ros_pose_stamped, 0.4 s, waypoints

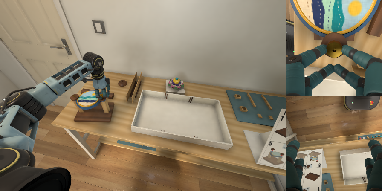R 308 -360 370, 0 0 -100, 0 100 0, 112, tips 19 -66 131, 19 66 131, -19 66 131, -19 -66 131. L 515 408 178, 0 0 -100, 94 34 0, 20, tips 18 18 130, 19 -18 131, -19 -6 126, -19 6 126. Base. Head 20 46. Camera 129 28 682, 65 24 -72, 34 -94 0
right_pose: {position: {x: 0.3081, y: -0.3600, z: 0.3704}, orientation: {x: 0.000, y: -1.000, z: -0.001, w: 0.001}}
right_gripper: {position: 0.1117}
right_thumb: {thumb_x: 0.0186, thumb_y: -0.0658, thumb_z: 0.1312}
right_index: {index_x: 0.0186, index_y: 0.0657, index_z: 0.1312}
right_middle: {middle_x: -0.0186, middle_y: 0.0657, middle_z: 0.1312}
right_ring: {ring_x: -0.0186, ring_y: -0.0657, ring_z: 0.1312}
left_pose: {position: {x: 0.5146, y: 0.4081, z: 0.1783}, orientation: {x: -0.573, y: -0.820, z: -0.001, w: 0.001}}
left_gripper: {position: 0.0204}
left_thumb: {thumb_x: 0.0185, thumb_y: 0.0184, thumb_z: 0.1297}
left_index: {index_x: 0.0186, index_y: -0.0182, index_z: 0.1306}
left_middle: {middle_x: -0.0186, middle_y: -0.0064, middle_z: 0.1259}
left_ring: {ring_x: -0.0186, ring_y: 0.0060, ring_z: 0.1262}
base: {forward: 0.0000, left: 0.0000, turn_left: 0.000}
head: {pan: 0.350, tilt: 0.798}

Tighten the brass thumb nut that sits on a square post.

right_pose: {position: {x: 0.3075, y: -0.3597, z: 0.3707}, orientation: {x: 0.000, y: -1.000, z: 0.000, w: 0.001}}
left_pose: {position: {x: 0.4948, y: 0.4122, z: 0.1797}, orientation: {x: -0.919, y: -0.395, z: -0.002, w: 0.000}}
left_gripper: {position: 0.0061}
left_thumb: {thumb_x: 0.0184, thumb_y: 0.0070, thumb_z: 0.1258}
left_index: {index_x: 0.0186, index_y: 0.0007, index_z: 0.1233}
left_middle: {middle_x: -0.0186, middle_y: -0.0018, middle_z: 0.1235}
left_ring: {ring_x: -0.0186, ring_y: 0.0019, ring_z: 0.1236}
base: {forward: 0.0000, left: -0.0001, turn_left: 0.000}
head: {pan: 0.348, tilt: 0.799}
